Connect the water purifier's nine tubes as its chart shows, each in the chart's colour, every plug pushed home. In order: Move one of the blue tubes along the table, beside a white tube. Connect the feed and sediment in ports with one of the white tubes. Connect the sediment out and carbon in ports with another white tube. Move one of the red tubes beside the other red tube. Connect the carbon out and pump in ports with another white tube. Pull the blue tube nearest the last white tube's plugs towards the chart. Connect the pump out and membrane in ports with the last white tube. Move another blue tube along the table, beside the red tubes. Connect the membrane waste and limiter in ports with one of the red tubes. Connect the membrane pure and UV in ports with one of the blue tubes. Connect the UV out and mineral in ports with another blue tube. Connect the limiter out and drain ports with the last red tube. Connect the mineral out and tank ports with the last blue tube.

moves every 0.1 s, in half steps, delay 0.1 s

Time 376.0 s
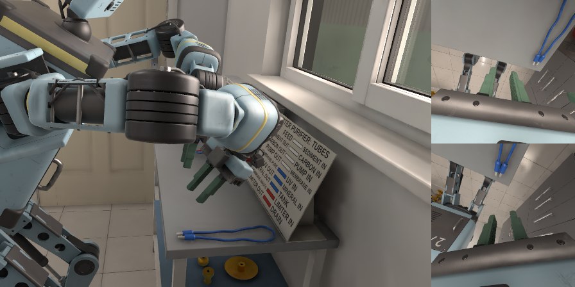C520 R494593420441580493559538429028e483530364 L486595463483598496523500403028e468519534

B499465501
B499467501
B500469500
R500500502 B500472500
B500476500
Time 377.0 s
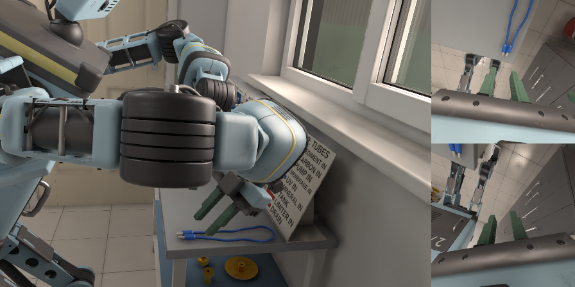C520 R499593392441580493559538429028e488530336 L491595435483598496524500403028e473519506

hold
hold
hold
hold
hold
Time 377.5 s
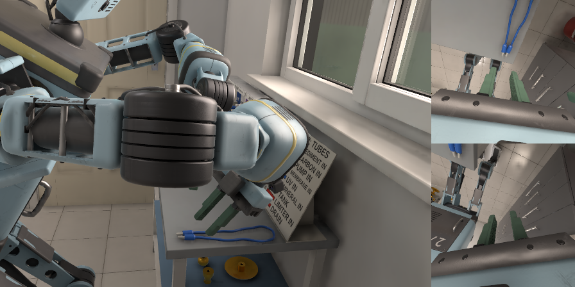C520 R500593392441580493559538429028e488530336 L491595435483598496524500403028e473519506

L507520505497500507500
L516542507497500515500
L525566514494500525500
L530584517491500530500
L531592517492498532500
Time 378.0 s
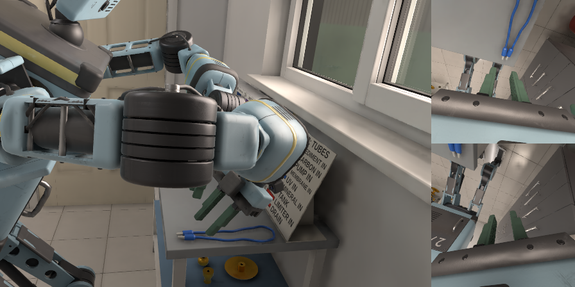C520 R500593392441580493559537429028e488530336 L494603437472596494523501403028e476529506

L529588515493498530500
L520578511495500519500
L509566506497500509500
L503544506498500502500
L500526510
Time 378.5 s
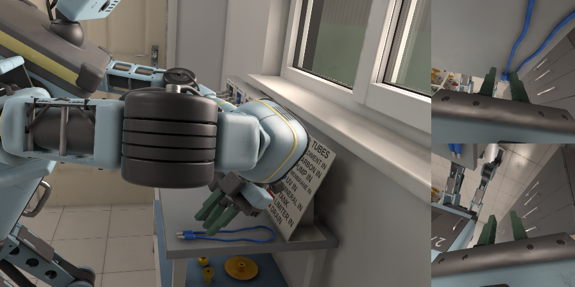C520 R500593392441580493559537429028e488530336 L501625440452587488524500403028e477552499

L496512521500500500500
L493502530
L494486523
L492472510
L476460492
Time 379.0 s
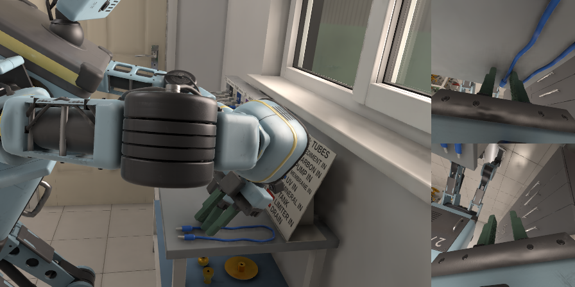C520 R500593392441580493559538429028e488530336 L500627445451586488524500403028e477553504

L462454481
L460462479
L467476484
L480488491
hold
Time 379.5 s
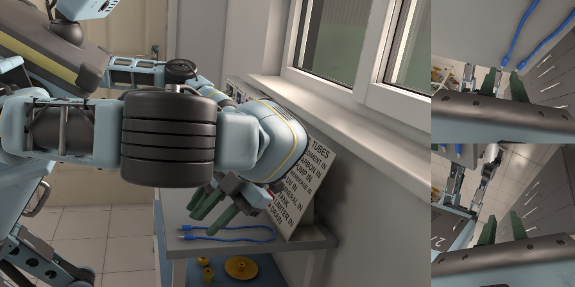C520 R500593392441580493559538429028e488530336 L491618441451587488524500403028e477545509

hold
hold
L500506498500502500500
L500514498
L500526498500504500500
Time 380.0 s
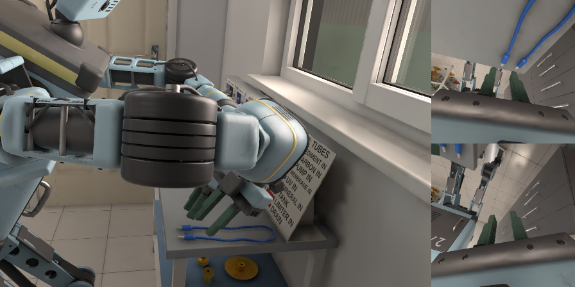C520 R500593392441580493559538429028e488530336 L490618441451587489523500403028e477545509

L500536500500508500500
L498542500500510500500
L500540500500508500500
L500530498500506500500
L500518500
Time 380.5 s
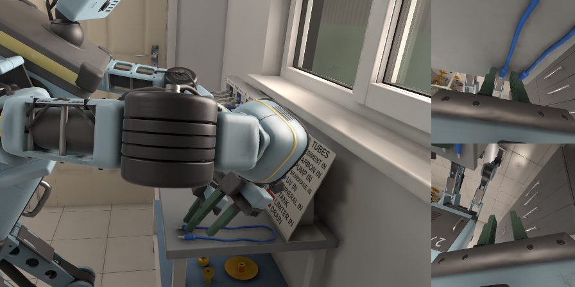C520 R500593392441580493559537429028e488530336 L490628441450586492517500401028e477552505

L500508500
hold
hold
L500506500500500500472
Le500496498
hold
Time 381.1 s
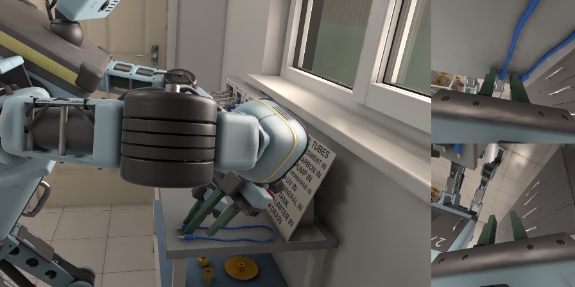C520 R500593392441580493559537429028e488530336 L490628441450586493516501401022e477553504

hold
R500502500
R497506509498504498500 L500500498
R496512521495508497500 L500490498498500498500
R493524540491514494500 L501476504494502499500
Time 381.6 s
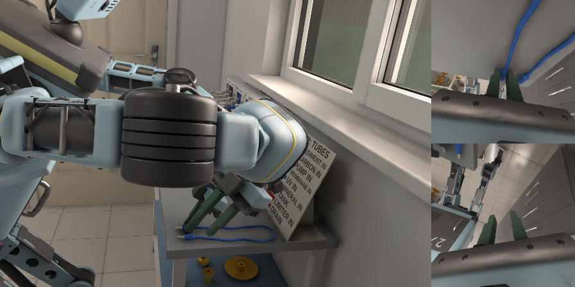C520 R499593393441580493559537428028e488530337 L490628441450586493516501401013e477552504

R488534557488520490500 L501464514487506498500
R483544574483526487500 L503460528475510496500
R481552587479530486500e533502571 L505460540462514495500
R480556593477532488500e536504585 L506468556448518495500
R482552591477532488500e530504588 L508474566438522497500
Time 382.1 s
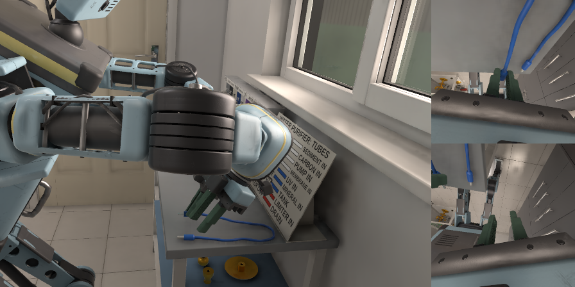C520 R496603410447584493545521413028e495531348 L491620446451585480508482402013e476548517

R482548581480528489500 L507480562441520501500
R486540566484524493500 L503486552452518503500
R492526544489518496500 L504488536465514500500
R492518526493510497500 L502494522480508500500
R496508513498504498500 L499498508490504502500
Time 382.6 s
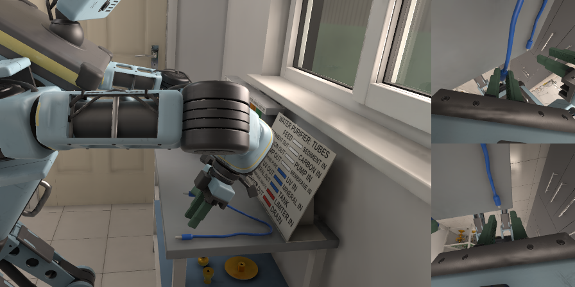C520 R492615430450586490523502403028e501534369 L492614460446569452493439421013e469558539

L500500502
hold
hold
hold
hold
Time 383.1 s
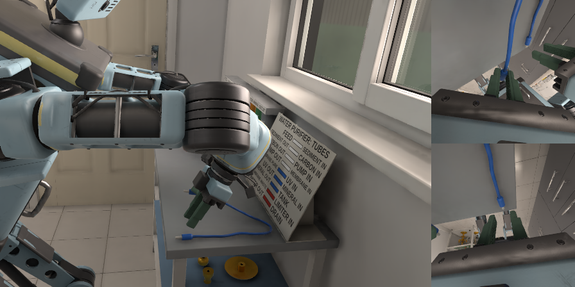C520 R491616431451586490522501402028e501534370 L492614461444566450492435424013e468560540

hold
R500506500
R500514500
R498526500
R498536500
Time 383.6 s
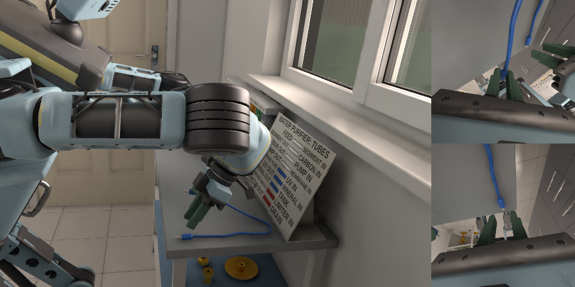C520 R491617431451586490522501402028e501535371 L492614461444566450492435424013e468560540

R498542498
R498540500500502500500
R498530500
R500518500
R500508500
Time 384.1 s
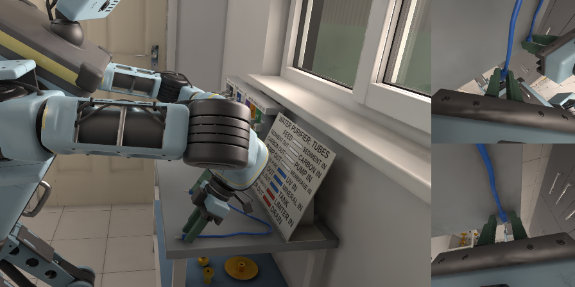C520 R491627431450586490521501402028e502541372 L492614461444566450492435424013e468560540

hold
hold
hold
hold
R500506500498500498472
hold
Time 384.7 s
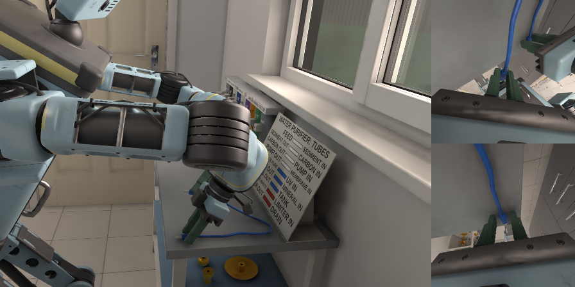C520 R491627431450586490521501402028e502542372 L492614461444566450492435424013e468560540

hold
R501506494500500500500
hold
R501500494 L499496504502504500500
R501492496 L498492513506510499500
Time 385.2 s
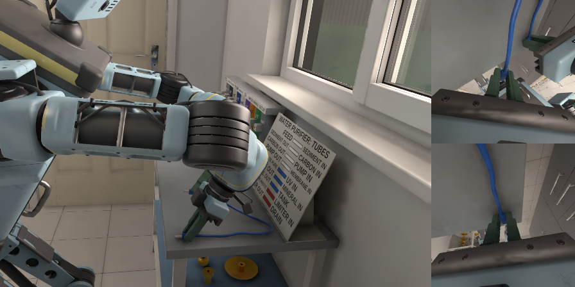C520 R491627432451586491521501402013e502542372 L492614461444566450492435424013e468560540

R501474496498494500500 L494482525512524498500
R503456491500484500500e498468500 L489472541519536494500
R507442484500468500500e497460505 L485464553525548491500
R512432475498448500500e496456509 L483456564530556488500
R518428466498430500500e494452511 L482452568532562484500e508458486
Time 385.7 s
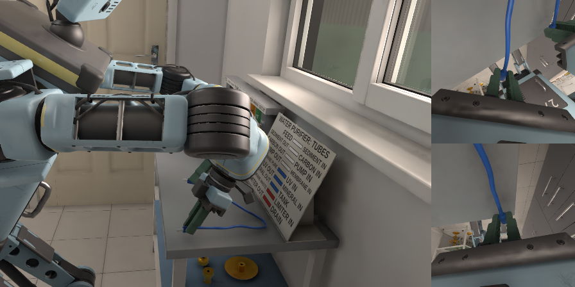C520 R492619429453587484533501406013e502536372 L490609470437574475470447421013e471552537

R519430458498418502500e492452510 L480454571529562480500e501432496
R520430456498410500500 L485454572526562477500e494396499
R520428454498408500500e492468501 L485450572524562475500e483390505
R523430457498408500500e484452481 L484452570520562474500e472396513
R525434459498410502500e479446473 L488454569517564472500e462412527
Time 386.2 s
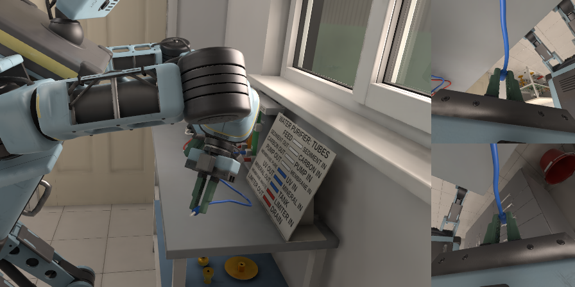C520 R497599418478587455590500456013e499523373 L486595489454584528421476443013e470530536

R526438475498408500500e479452475 L497456564511568474500e458434536
R530450497498408500500e485466482 L510462555506572479500e459456542
R537462524498408502500e489474496 L526470544501578486500e461472544
R543472547498408502500e493484505 L543476533501586492500e464484545
R544480561500408502500e497490507 L552480527501590496500e460494548
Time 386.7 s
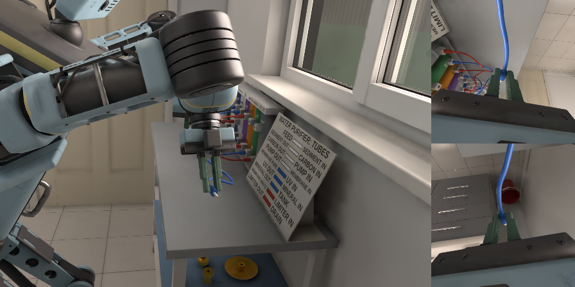C520 R505585414520586454592500540013e494512368 L488585505501587550400499504013e459513546

R545482567500408500500e498494498 L553482525500590498500e458510559
R545484569500408500500e498498490 L555482524500592500500
R545486569500408502500e498504480 L555484524502592500500
R542486563500414502500 L553482521502586498500
R539486556500424500500 L546484518500576498500
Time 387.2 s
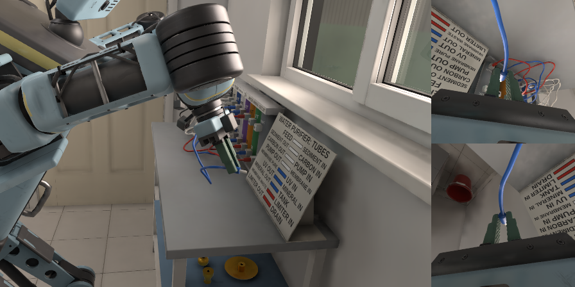C520 R517580432548587485529500596013e494510367 L502580512539587531437500578013e447515562

R530490543500442500500 L535488516500560500500
R520494529500462500500 L523494512500540500500
R509496515500478500500 L511496506500520500500
L504498501500508500500
R502500500
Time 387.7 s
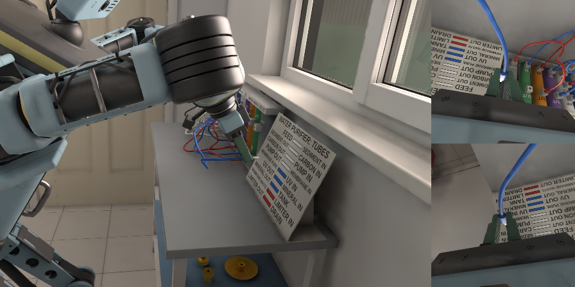C520 R524577442550586509482500598013e494513362 L511577515549587510480500598013e438520571

hold
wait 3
L498500500
hold
hold
hold
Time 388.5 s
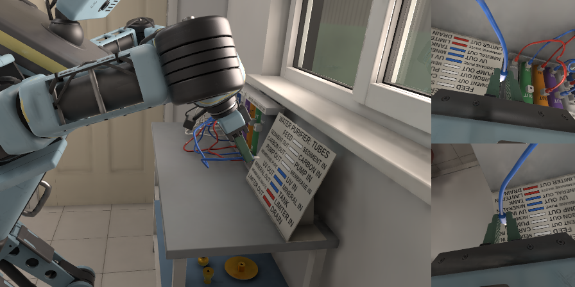C520 R524577442550586509481500598013e494513362 L510577515549587509481500598013e437520571

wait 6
B500503500
B500508500
B500513500
B500518500
B500523500
B500526500
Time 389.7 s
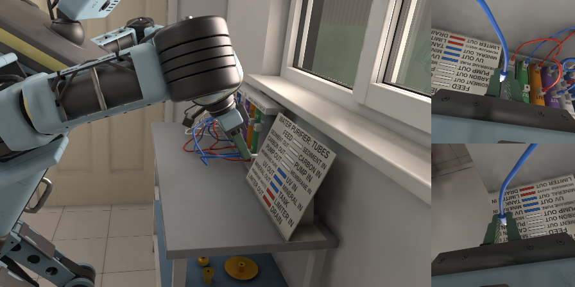C520 R523577447550586509481500598013e493513367 L509577520549587509481500598013e436520576

B500529500
B501532500
B501535500
B500536500
B500537500
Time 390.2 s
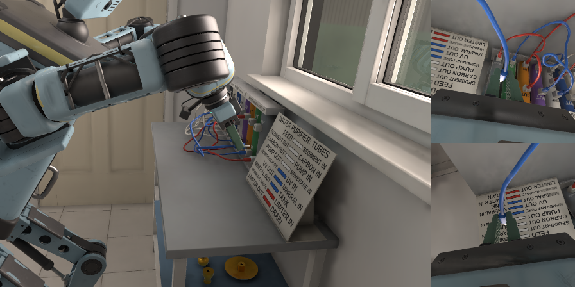C520 R520577463550586509481500598013e490513383 L506577536549587509481500598013e433520592

B500537500
B500536499
B500534499
B501532500
R500500498 B501529500
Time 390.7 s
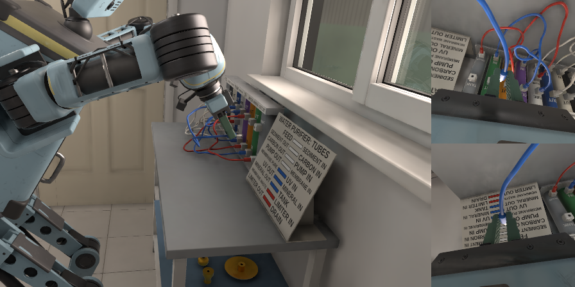C520 R516577483550586509482500598013e486513403 L503577556549587509481500598013e430520612

B500526500
B500522500
B500517500
B500513500
B500508500
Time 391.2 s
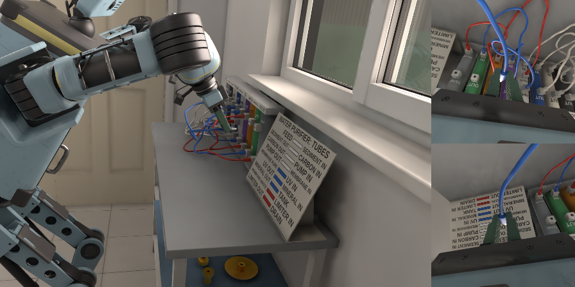C520 R514577496550586509482500598013e484513416 L500577569549587509481500598013e427520625

hold
hold
hold
hold
hold
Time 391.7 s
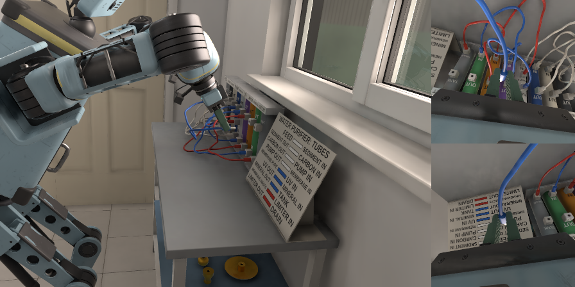C520 R513577497550586509482500598013e483513417 L500577570549587509481500598013e427520627

hold
hold
hold
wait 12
R502500498 L508504486500498500500
R505502493 L517508472500496500500
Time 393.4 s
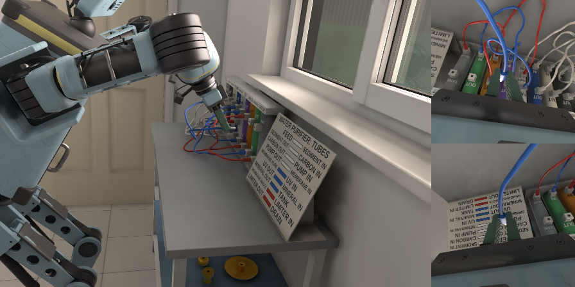C520 R513577497550586509482500598013e483513418 L500577571549587509481500598013e427520627

R510504486 L532516452500494500500
R513504481 L548522438500492500500
R516504477 L564528438
R517506472 L576532448500502500500
R516506475 L579532465500506500500e552518448
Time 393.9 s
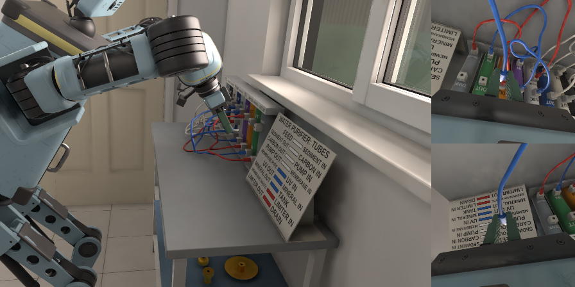C520 R516578493550586509482500598013e483515414 L510582558548587512476500597013e442521615

R513504479 L572528483502508500500e537514459
R510502486 L552520493502508498500
R506500491 L534512498500508498500
L516506501
R500500500
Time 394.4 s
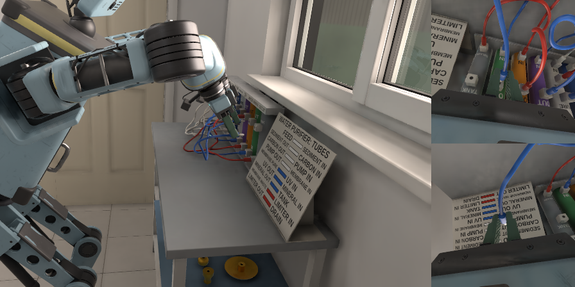C520 R519579488550586509482500598013e482516409 L526589552549587510482499598013e451525605

hold
hold
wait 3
L508498501
L514498501
L517500503
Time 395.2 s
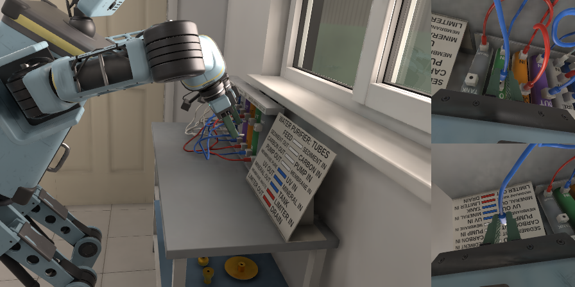C520 R519579488550586509482500598013e482516409 L528589553549587509483499599013e451525604

L517500503
L521500502
L525500506
R500500500500498502500 L530498507
L530496507
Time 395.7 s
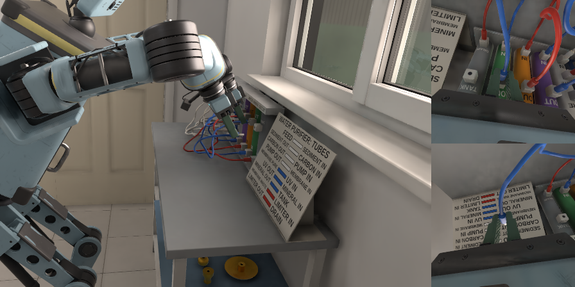C520 R519579488550586509482500598013e482516409 L532589553548587509483499599013e453527602

R504502499500500500500 L528498507
L519498505501500496500
L509498503
L500498500
L498498500
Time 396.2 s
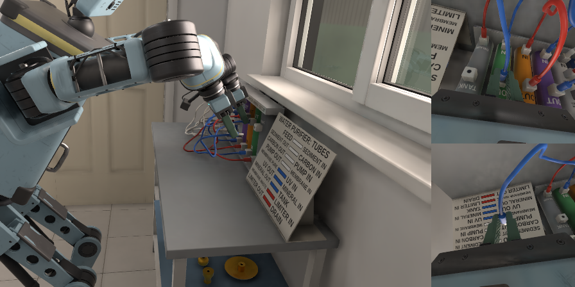C520 R519579488549586510481500598013e482516409 L534589554547588509483499598013e454527601

hold
R498498500
hold
hold
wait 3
L498498500500500500515
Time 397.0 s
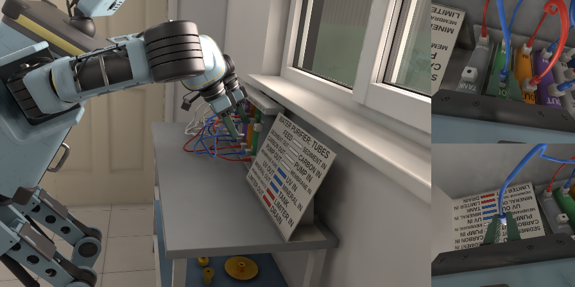C520 R519579488549586510481500598013e482516409 L534589554548587509483499599013e453527602

hold
hold
hold
R499500504 L498498498
R497500515500502500500 L494492499
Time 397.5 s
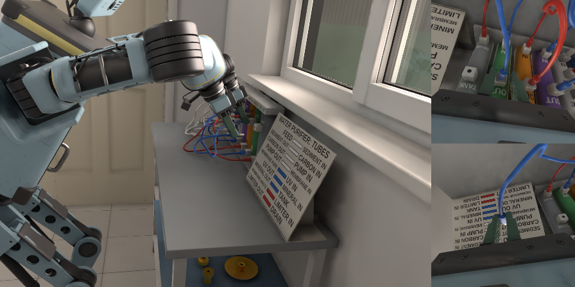C520 R519579488549586510481500598013e482516409 L534588554548587509483499598028e453527602

R494500532 L480482500500498500500
R487502553500504502500 L460474503500492500500
R483502572500508502500 L439468509500484500500
R481500587500508502500e512488599 L415466515498476500500
R486502590500506500500 L403470526498474500500e456464538
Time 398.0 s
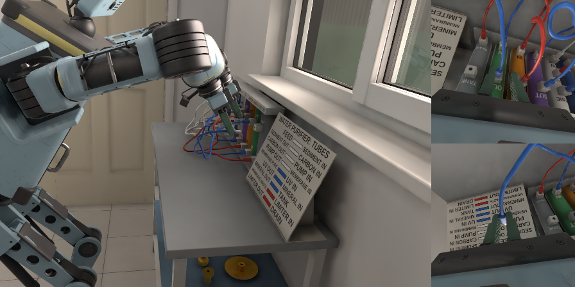C520 R517579499549587508485500599013e485516420 L525583554548587512477499597028e450523606

R494504578500506500500 L399476539500476500500
R505508560 L403484550500482500500
R516510542502498500500 L413492560
R526512530502494500500 L423496571
R533514523500494500500 L426498576
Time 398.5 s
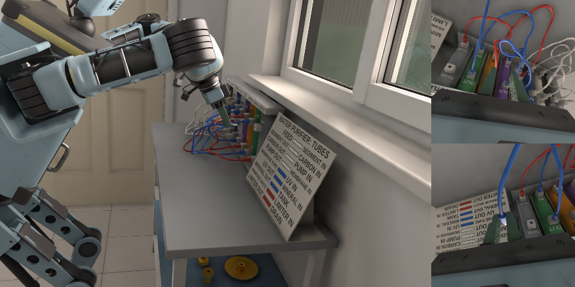C520 R517581518548587506489500599013e486516440 L500577566546586520460500592028e435517620

R534514520500492500500 L429500580500502502500e402520565
R534514520502492500500 L429500580500504502500e395528560
R532512519502494500500 L432500573500504502500e398540551
R527512515502494500500 L441500566500504500500e404552542
R523512512 L455500553
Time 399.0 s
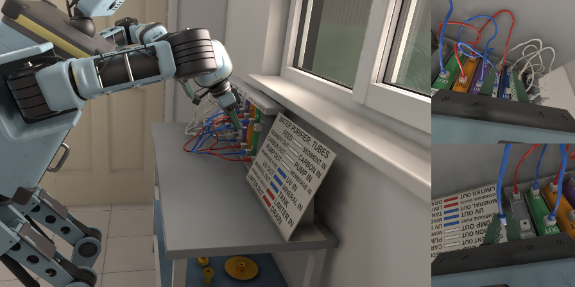C520 R526584524547588509483499598013e488521445 L481577587546587518463500593028e408525637

R516506507500498500500 L468500536
R509504503500498500500 L483500519
R504502501 L493500507
L498500502502500500500
L500500500
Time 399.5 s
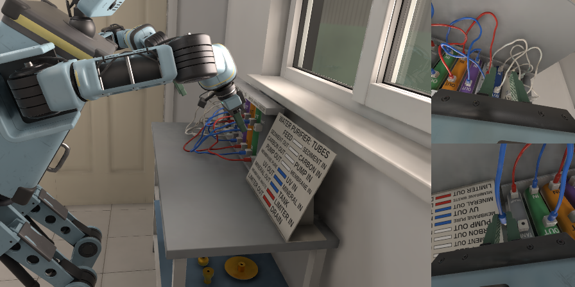C520 R530586525547587511480499598013e488523446 L473577595547587518464500593028e395532641

hold
hold
hold
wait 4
R499502518
R499504537500502500500
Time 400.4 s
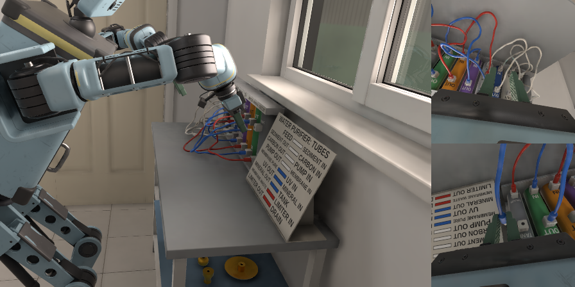C520 R530586526547587511480499598013e488523446 L473577595547586518464500593028e395532641

R498504543
R501504540
R507502529
R514502520
R516500509
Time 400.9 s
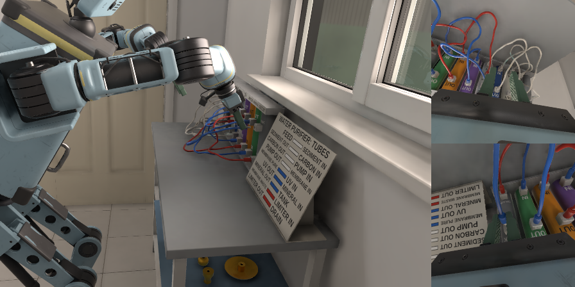C520 R530587536547588510481499598013e487526456 L473577595547586518464500593028e395532641

R513500506
R513500504
R515500503
R521500504
R525498506
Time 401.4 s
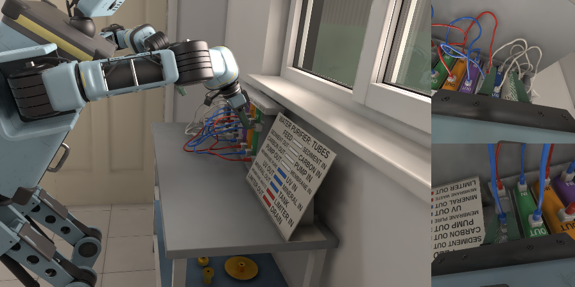C520 R534588537547588510481499598013e487527459 L473577595547586518464500593028e395532641

R530496507
R532496506
R529496505
R519496503
R510498500
